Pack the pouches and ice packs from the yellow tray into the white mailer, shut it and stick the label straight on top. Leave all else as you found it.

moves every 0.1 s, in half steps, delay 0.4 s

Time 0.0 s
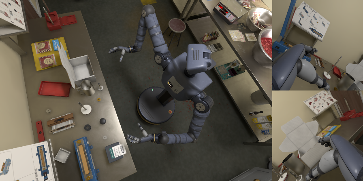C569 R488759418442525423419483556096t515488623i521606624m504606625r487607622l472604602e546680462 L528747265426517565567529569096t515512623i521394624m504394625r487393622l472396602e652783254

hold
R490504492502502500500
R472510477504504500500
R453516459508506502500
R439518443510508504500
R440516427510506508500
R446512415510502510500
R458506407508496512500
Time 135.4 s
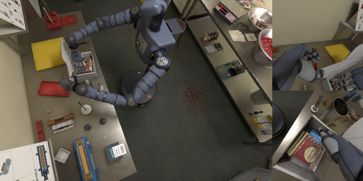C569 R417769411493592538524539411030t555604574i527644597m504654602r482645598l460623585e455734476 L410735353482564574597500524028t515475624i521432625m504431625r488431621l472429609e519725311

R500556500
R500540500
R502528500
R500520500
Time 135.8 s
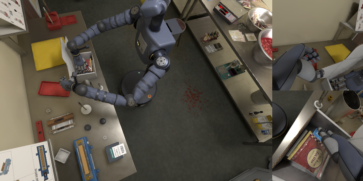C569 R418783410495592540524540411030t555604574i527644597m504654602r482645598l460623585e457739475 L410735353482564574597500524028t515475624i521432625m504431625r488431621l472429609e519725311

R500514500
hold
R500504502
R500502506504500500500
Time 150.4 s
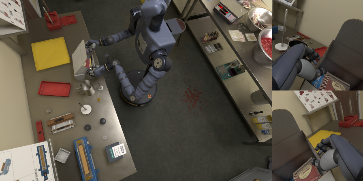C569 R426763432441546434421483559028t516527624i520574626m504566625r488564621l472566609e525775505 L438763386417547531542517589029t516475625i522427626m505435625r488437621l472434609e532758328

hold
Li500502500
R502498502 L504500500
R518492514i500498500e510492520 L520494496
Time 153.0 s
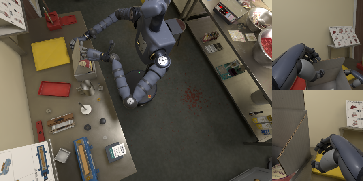C569 R399770435468561427427435477028t515525624i521568625m504568625r487569621l473570609e488746528 L437715401440563549579557523028t515475625i521432625m504432625r487431621l472429609e515709310

R474508489522472510500
R476506486520472510500
R478504482520472510500
R482504476522472510500
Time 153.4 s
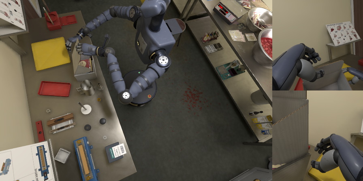C569 R392772434478569431440435454028t515525624i521568625m504568625r487569621l473570609e477739524 L433714403441568544580556520028t515475625i521432625m504432625r487431621l472429609e512707313

R487502470522472510500
R491500464522472510500
R493498460522474510500
R497496454522474510500 L500500500
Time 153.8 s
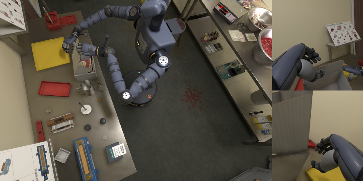C569 R388774431486578439457439433028t515525624i521568625m504568625r487569621l473570609e467734515 L433714403441568544580557520028t515475625i521432625m504432625r487431621l472429609e512707313

R501496450524474510500
R505496446524474510500
R507498444524474508500
R509506446524474508500
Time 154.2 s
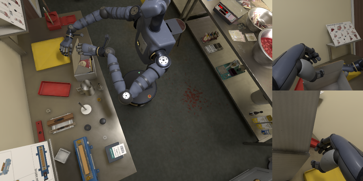C569 R386774424491586450477449417028t515525624i521568625m504568625r487569621l473570609e459730504 L433714403441568544580557520028t515475625i521432625m504432625r487431621l472429609e512707313

R511514450522476506500
R513526464516482504500
R512532478510488502500
R508524490
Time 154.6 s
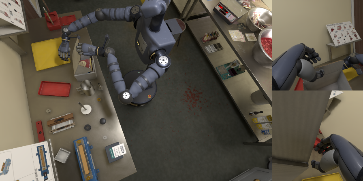C569 R387774413494593464497464407028t515525624i521568625m504568625r487569621l473570609e453725490 L433714403441568544580557520028t515475625i521432625m504432625r487431621l472429609e512707313

hold
hold
hold
R508500502 L484516508500500502500
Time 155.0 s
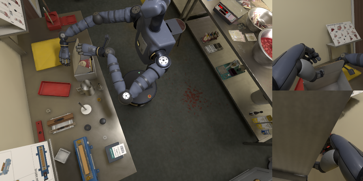C569 R389780406495596473509474404028t515525624i521568625m504568625r487569621l473570609e451724481 L433714403441568544580557520028t515475625i521432625m504432625r487431621l472429609e512707313

R516502506 L468530517
R518502508 L461538525
R516500508502502500500 L463536525e479522528
R512500504 L470532519e484516524
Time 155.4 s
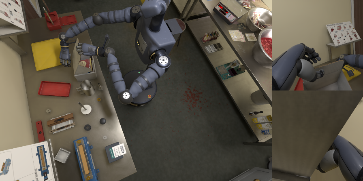C569 R389780406495596473509474404028t515525624i521568625m504568625r487569621l473570609e451725482 L433714403441567544580557520028t515475625i521432625m504432625r487431621l472429609e511708313

R506500500500500500500 L480522514e488514520
L490512506e494510510
Le498504504
hold
